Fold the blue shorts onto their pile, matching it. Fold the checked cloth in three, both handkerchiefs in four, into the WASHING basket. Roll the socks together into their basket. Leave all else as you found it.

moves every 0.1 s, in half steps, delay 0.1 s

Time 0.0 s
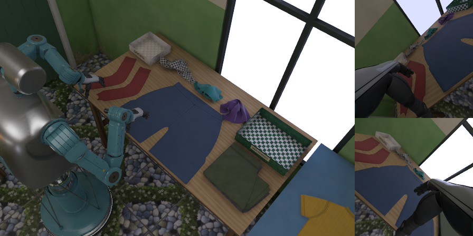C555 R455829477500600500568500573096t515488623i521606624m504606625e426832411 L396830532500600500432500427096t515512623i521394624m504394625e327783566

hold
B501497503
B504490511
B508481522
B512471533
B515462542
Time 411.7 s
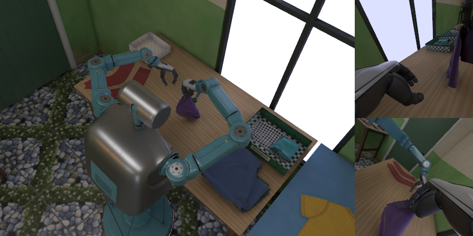C555 R519819519492599512443485581000t517543623i521556625m505553624e569781431 L497851566517587453404504472031t515476624i521430625m504430625e400810554

R515464509504530500500e493454485
R517466508503530501500
R514468507503528501500
R512470508503528501500
R512470508504530500500
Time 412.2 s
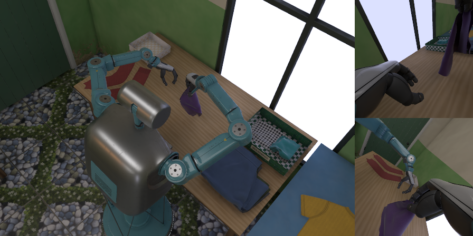C555 R524810522494598516467483593000t517543623i521556625m505553624e567771427 L497851566517587453404504472031t515476624i521430625m504430625e400810554

R512472508504530500500
R511476506503530501500
R509478505503530501500e480462496
R507482506503530501500e479462497
R504484505502530499500
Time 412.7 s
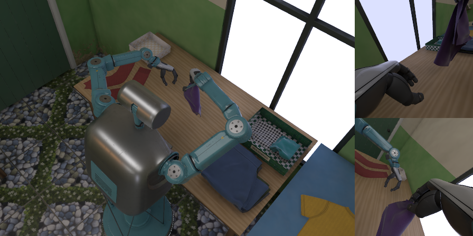C555 R526804523499598520494480598000t517543623i521556625m505553624e563761425 L497851566517587453404504472031t515476624i521430625m504430625e400810554

R504486505502530499500
R504486505504530498500
R504486505504530498500
R502488504504530498500
R502490504504530498500
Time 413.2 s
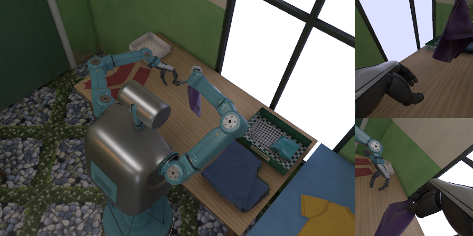C555 R528801525505597522518477596000t517543623i521556625m505553624e558756426 L497851566517587453404504472031t515476624i521430625m504430625e400810554

R502490504504530498500e470474512
R502492504502528499500e470476512
R501494502502526499500e473482513
R501498502502520499500
R500498500502514499500
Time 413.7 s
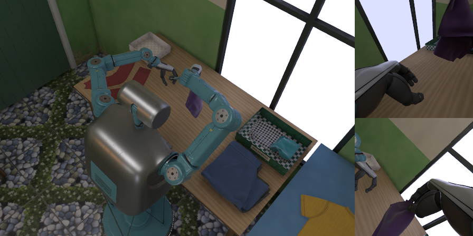C555 R528799525512597523543475587000t517543623i521556625m505553624e550749430 L497852566517587453404504472031t515476624i521430625m504430625e400810554

R500498500502508499500
hold
hold
hold
hold
hold
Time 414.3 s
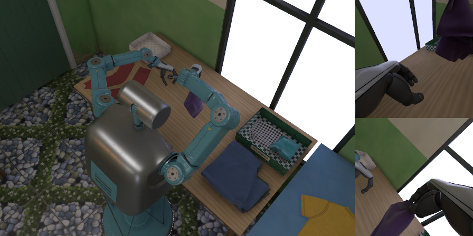C555 R528798525513596523546474585000t517543623i521556625m505553624e549749431 L497851566517587453404504472031t515476624i521430625m504430625e400810554

hold
hold
hold
hold
hold
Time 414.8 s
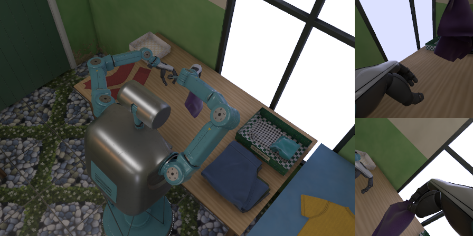C555 R528798525513597523546474585000t517543623i521556625m505553624e549749431 L497851566517587453404504472031t515476624i521430625m504430625e400810554

hold
hold
hold
hold
hold
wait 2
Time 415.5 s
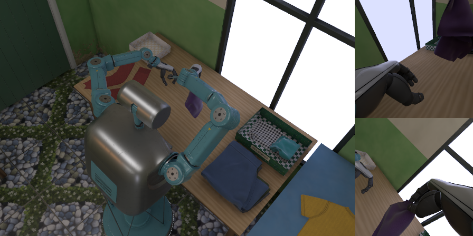C555 R528798525513597523546474585000t517543623i521556625m505553624e549749431 L497851566517587453404504472031t515476624i521430625m504430625e400810554

hold
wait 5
R496500495498498501500 L505492496496502500500
R492500488498496501500 L511482491491506500500t500501500i500499500
R489500481500494500500 L517472485487510500500
R485500478500492500500 L522464481485514500500t500502500m500499500
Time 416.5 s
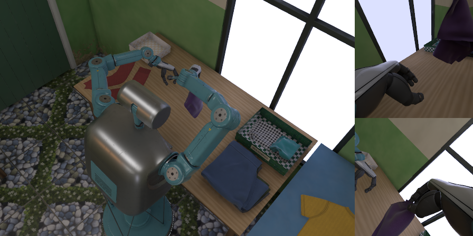C555 R527798524512597522544474586000t517543623i521556625m505553624e549749430 L498849564516585449403503474031t515476624i521430625m504430625e401810554

R483500477500490500500 L525460478482514499500
R483500477500488500500e508494479 L528458474480516500500i500499500m500498500e545492508
R485500476500488500500 L529456473478516501500t500501500e549490506
R485500476498488501500 L530456471478516501500t500501500i500498500
R486500480499488503500 L530458469478516501500m500499500
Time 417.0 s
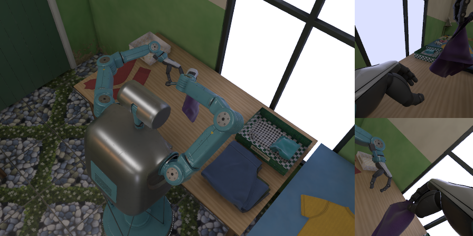C555 R522798517510597524534474590000t517543623i521556625m505553624e552748424 L506836556506573432401499490035t515478624i521429625m504428625e415809556

R487500482501490502500 L530458469478516501500
R488500484500492500500 L528458465478514501500
R488500484500492500500 L525458458479512503500
R489500485500492500500 L522458452481512502500
R491500484500494500500 L520460449482512504500
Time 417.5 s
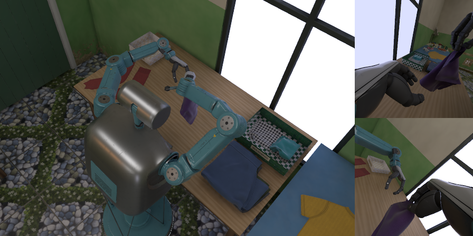C555 R519799513507597525527474593000t517543623i521556625m505553624e555748420 L513824545495559419400496503036t515478624i521427625m504428625e427808556

R492500488498494501500 L516462449482512504500
R493500490498494501500 L512464450482510504500e519492498
R494500492500496500500 L509472458486508502500
R496500495500498500500 L508480470489506501500
R497500499500498500500 L505490482494504501500
